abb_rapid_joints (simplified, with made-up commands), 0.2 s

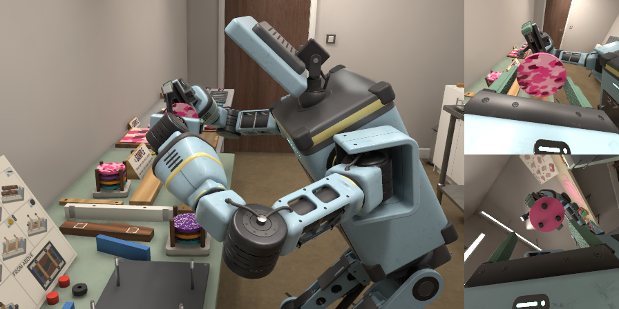R joints 97 49 -44 112 138 -45 -104, 474 -80 339, 0 100 -1, -50 -1 -87, 104. L joints 111 40 -62 107 139 -42 128, 470 -1 325, -11 -99 -11, -99 12 -10, 91. Torso joints 352. Base. Camera 448 1102 604, -9 -94 -32, -100 9 2
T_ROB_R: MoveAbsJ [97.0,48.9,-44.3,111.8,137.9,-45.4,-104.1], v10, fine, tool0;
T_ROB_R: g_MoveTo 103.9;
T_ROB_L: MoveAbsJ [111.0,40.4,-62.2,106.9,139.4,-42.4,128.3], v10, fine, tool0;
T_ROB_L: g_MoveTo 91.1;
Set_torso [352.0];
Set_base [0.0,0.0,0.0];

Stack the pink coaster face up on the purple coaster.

T_ROB_R: MoveAbsJ [96.3,49.6,-43.4,111.7,138.6,-46.3,-104.6], v40, fine, tool0;
T_ROB_L: MoveAbsJ [112.2,38.6,-62.0,102.9,139.1,-52.5,122.8], v80, fine, tool0;
T_ROB_L: g_MoveTo 81.3;
Set_base [-0.2,-0.2,0.0];
